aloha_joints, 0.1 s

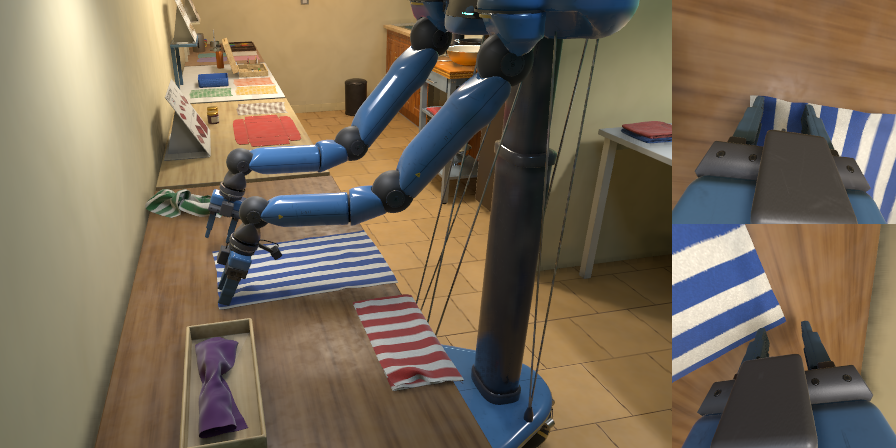R joints -8 35 60 -3 -73 -75, 711 -138 853, 36 0 -93, 93 -11 36, 48. L joints -10 32 57 -4 -65 11, 704 117 818, 41 0 -91, -1 -100 0, 55. Torso joints 688. Base. Camera 663 1318 1540, -18 -89 -42, -98 20 -2
[-0.180, 0.564, 0.989, -0.076, -1.139, 0.192, 0.59, -0.139, 0.607, 1.039, -0.051, -1.281, -1.313, 0.51, 0.688, 0.000, 0.000, 0.000]

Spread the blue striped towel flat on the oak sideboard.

[-0.180, 0.564, 0.988, -0.076, -1.138, 0.192, 0.62, -0.141, 0.599, 1.065, -0.053, -1.300, -1.258, 0.51, 0.688, 0.000, 0.000, 0.000]
